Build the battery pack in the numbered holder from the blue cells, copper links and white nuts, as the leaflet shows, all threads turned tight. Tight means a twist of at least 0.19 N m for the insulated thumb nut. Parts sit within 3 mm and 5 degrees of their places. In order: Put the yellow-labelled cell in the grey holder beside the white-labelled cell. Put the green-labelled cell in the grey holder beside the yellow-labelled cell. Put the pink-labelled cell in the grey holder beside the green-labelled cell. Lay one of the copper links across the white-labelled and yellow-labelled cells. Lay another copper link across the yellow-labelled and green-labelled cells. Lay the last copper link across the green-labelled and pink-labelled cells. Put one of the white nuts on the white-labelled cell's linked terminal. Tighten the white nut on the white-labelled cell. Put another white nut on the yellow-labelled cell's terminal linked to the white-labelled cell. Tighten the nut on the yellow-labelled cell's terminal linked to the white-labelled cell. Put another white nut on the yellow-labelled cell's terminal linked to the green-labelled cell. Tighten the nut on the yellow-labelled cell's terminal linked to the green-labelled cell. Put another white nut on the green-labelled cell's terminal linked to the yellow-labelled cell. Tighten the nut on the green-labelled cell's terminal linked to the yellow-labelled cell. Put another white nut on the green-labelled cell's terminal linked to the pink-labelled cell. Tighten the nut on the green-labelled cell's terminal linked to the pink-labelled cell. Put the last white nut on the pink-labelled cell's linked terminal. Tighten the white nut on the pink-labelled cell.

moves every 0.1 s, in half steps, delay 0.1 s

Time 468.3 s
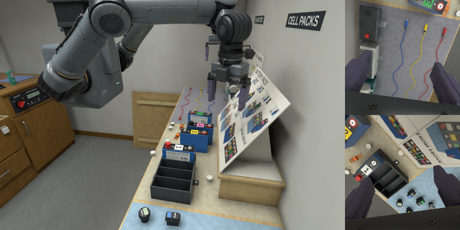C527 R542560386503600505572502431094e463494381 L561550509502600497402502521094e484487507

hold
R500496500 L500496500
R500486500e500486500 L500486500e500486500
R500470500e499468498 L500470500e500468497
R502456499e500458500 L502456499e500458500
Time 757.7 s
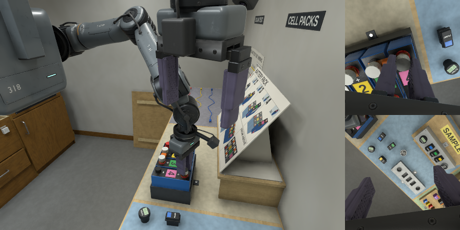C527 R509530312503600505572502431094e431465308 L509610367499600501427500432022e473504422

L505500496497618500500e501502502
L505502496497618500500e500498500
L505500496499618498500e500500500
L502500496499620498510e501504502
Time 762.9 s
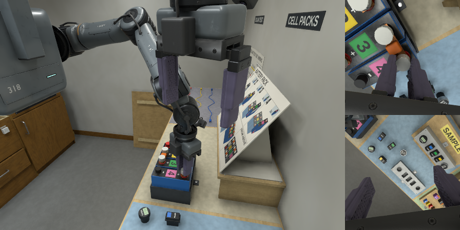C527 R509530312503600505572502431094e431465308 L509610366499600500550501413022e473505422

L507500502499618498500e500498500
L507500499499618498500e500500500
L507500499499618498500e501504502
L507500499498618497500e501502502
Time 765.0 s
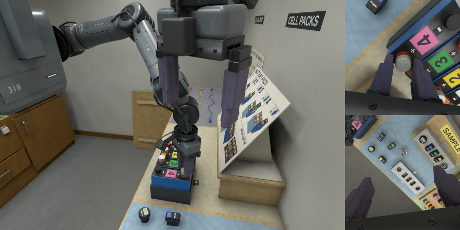C527 R509530312503600505572502431094e431465308 L510611366500600500457500590030e472502421

L501500502500384500500e516540523
L500500500500382500500
L500500500500382500500
L500500500500382500500
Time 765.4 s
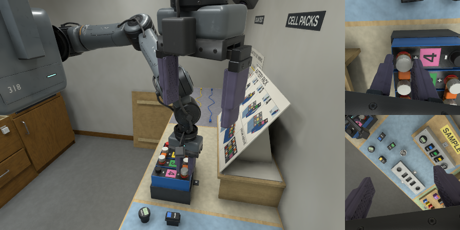C527 R509530312503600505572502431094e431465308 L510610366500600500402500519030e475512426

L500500500500382500500e502524506
L500502500500382500500
L500500500500382500500
L500500500500382500500e504514502
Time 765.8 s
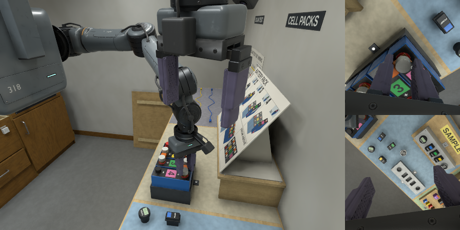C527 R509530312503600505572502431094e431465308 L510610366500600500417500445030e476516427

L499500498500382500500e500500497
Re500498500 L499500498500382500500e499498496
L500500500500382500500e498500501
L498502501500382500500e500500500
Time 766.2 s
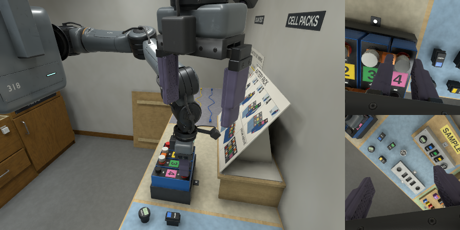C527 R510530312503600505572501431094e431465307 L510610366500600500492500400030e476518427

Re500498500 L502498499500382500500e499500498
L502500499500382500500e499500498
L498502501501380502500e499502496
L502496499500382500500e499498498
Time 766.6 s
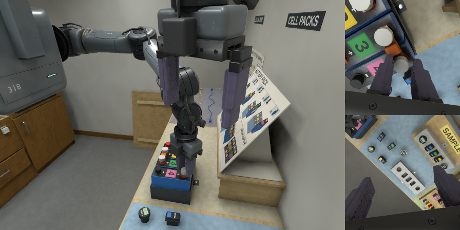C527 R509530312503600506572502431094e431465308 L509611366500600500572500431030e476518427

L500500500500382500500e503504500
L498502501500382500500e501504502
L500502500500380500500e502502499
L500498500500382500500e498498501
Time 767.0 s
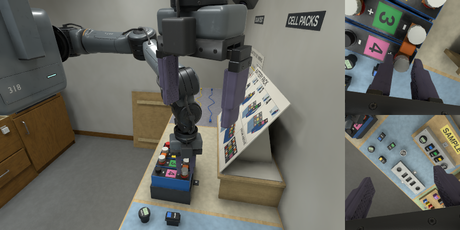C527 R509530312503600505572502431094e431465308 L509611366500600500599500513030e476518427

L500500500500382500500e500498500
L500500500500382500482e503504500
L500500500500382500500e498502501
L501500502500398500500
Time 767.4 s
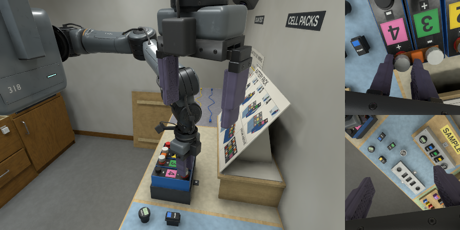C527 R509530312503600505572502431094e431465308 L509611366500600500552500586030e476519427

L502500499500480500500
L497502500500568500500
L498500501500610500500e500472497
L498500501500620500500
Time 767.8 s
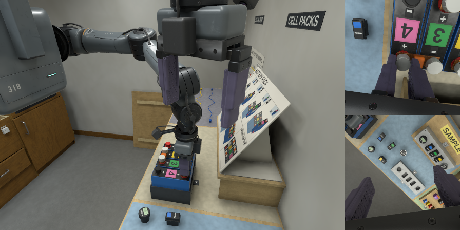C527 R509530312503600505572502431094e431465308 L510610366500600500536500593022e476518427

L500500503500620500500
L500500503500620500500
L501500504500618500500
L502500503502618499500
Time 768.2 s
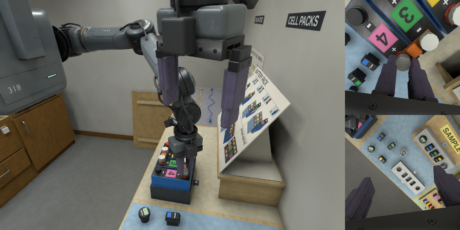C527 R509530312503600505572502431094e431465308 L509611366500600499595500530022e475512426

L502500503502620499500e489464483
L504500505502620499500
L505500503502618499500e493484488
L505500503502618499500e499498498
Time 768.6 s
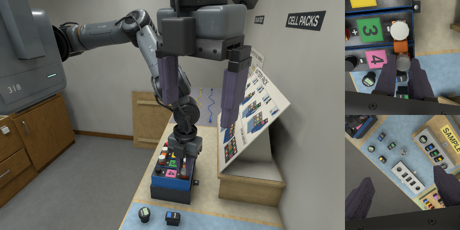C527 R509530312503600505572502431094e431465308 L509611366499600499583500444022e473505423

L507500502500618497500e499498498
L507500502500618497500e500500500
L508500501500618497500e500500500
L507500499499620498500e499496498
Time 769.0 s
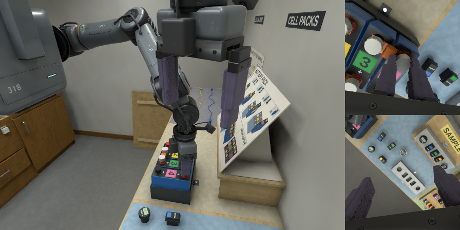C527 R509530312503600505572502431094e431465308 L509611366499600500508500400022e473505423

L507500499499622498500e500500500
L503500500500620497500e500500500
L501500502502620499500e499498498
L501500502500622500500e499496498
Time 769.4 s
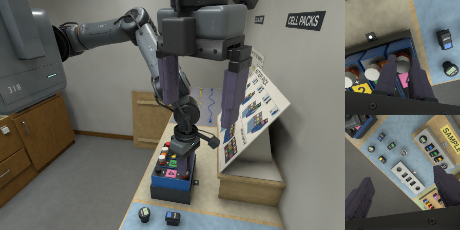C527 R509530312503600505572502431094e431465308 L509611366500600500428500431022e473505423

L501500502500620500500e499496498
L502500503500620500500e500498500
L504500502500622500500e500500500
L504500502499620498500e501502502
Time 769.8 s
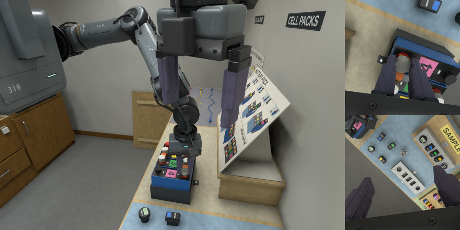C527 R509530312503600505572502431094e431465308 L509611366499600500403500524023e473504422

L503498500499620498500
L502498499499612498500
L502498499500572500500
L502498499500528500500
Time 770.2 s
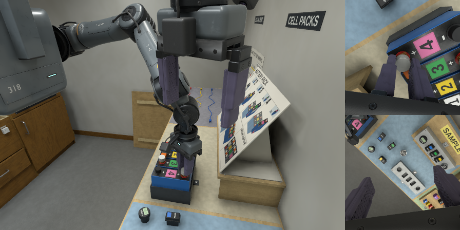C527 R509530312503600505572502431094e431465308 L509611366500600500452500588023e472501421

hold
hold
L502498499500500500510
hold
hold
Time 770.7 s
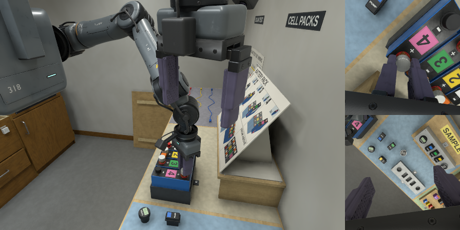C527 R509530312503600505572502431094e431465308 L509611366500600500457500590022e471501420

hold
hold
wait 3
L498502501
hold
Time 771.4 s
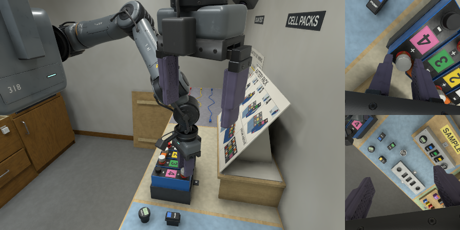C527 R509530312503600505572502431094e431465308 L510610366500600500457500590032e471501420

hold
hold
L500500500500452500500e514530517
L500500500500410500480
L500500503500434500500
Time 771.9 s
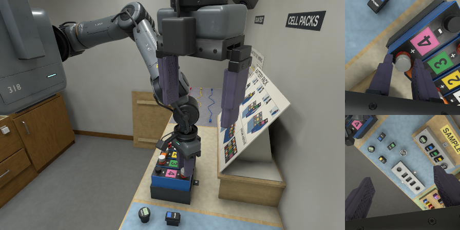C527 R509530312503600505572502431094e431465308 L509611366500600500445500583032e473503422

L500500500502476499500
hold
hold
hold
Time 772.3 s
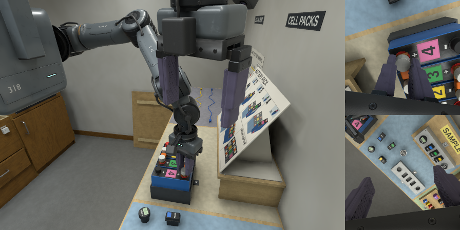C527 R509530312503600505572502431094e431465308 L509611367500600500422500563022e474506423

L502500499500508500500
L502500499500538500500
L502500499497572500500
L502500499497588500500
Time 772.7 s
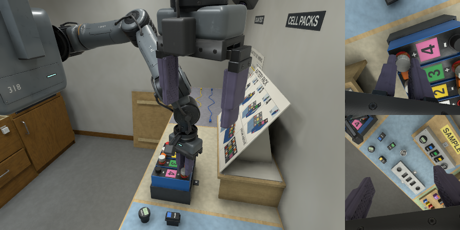C527 R509530312503600505572502431094e431465308 L509611366500600501430499571022e473505423

L503500500500584500500
L500500500500554500500
hold
hold
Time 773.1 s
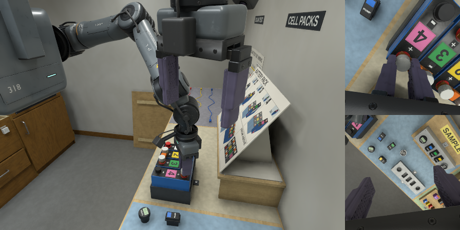C527 R509530312503600505572502431094e431465308 L510611366500600500476500597022e472501421

hold
L500500500500502500510
hold
hold
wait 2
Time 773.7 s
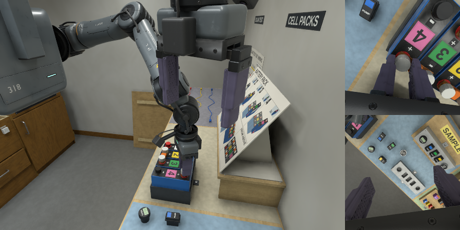C527 R509530312503600505572502431094e431465308 L510611366500600500478500597031e472501421

hold
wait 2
L499476506497494500500
L496452514492484499540
L493440533477464500540
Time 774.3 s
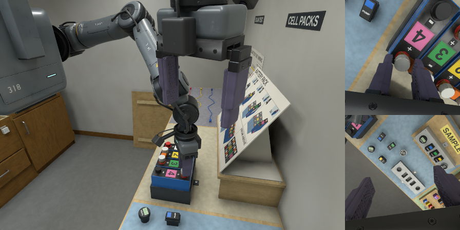C527 R509530312503600505572502431094e431465308 L509609367500600499476501597032e472500423

L487438551461444503540
L486438562453430509540
L483446565448428516540
L483452568446428523539
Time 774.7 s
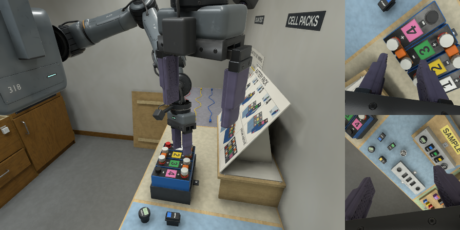C527 R509530312503600506572502431094e431465308 L507595377503597474442523578055e477493455

L484454569447430530500
L484458567448436537500
L486462565449444538500
L488466561453452537500
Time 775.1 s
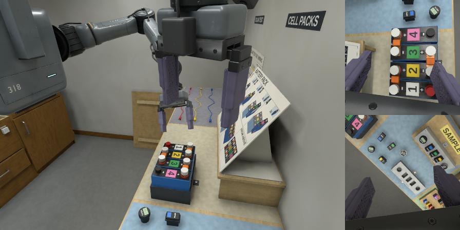C527 R509530312503600506572502431094e431465308 L503585391508580441408528526094e468502497

L488470553459460535500
L491478540467472529500
L494484528478484520500
L498492514489492512500
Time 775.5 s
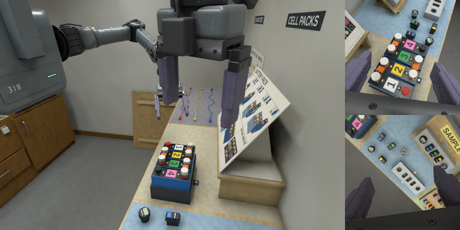C527 R509530312503600506572502431094e431465308 L500578403511561421401506490094e452513518

hold
hold
L500500500
hold
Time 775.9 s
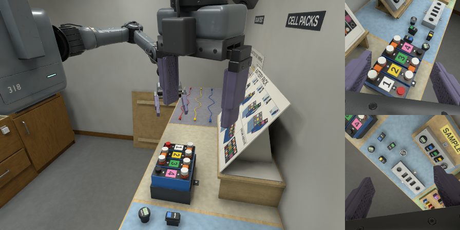C527 R509530312503600505572502431094e431465308 L500577404511557419401500486094e450514520

hold
hold
hold
hold
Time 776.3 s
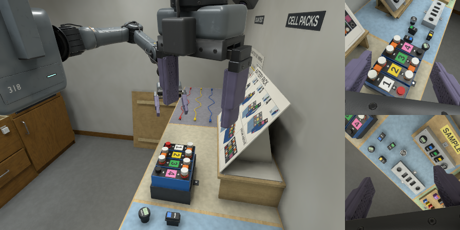C527 R509530312503600505572502431094e431465308 L500577404511557419401500487094e450514520

hold
hold
hold
hold
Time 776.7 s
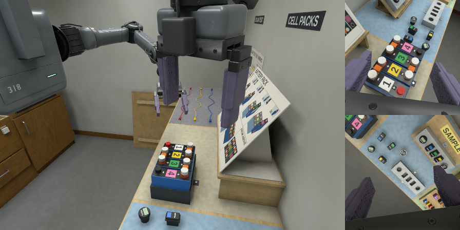C527 R509530312503600505572502431094e431465308 L500577404511557419401500487094e450514520

done
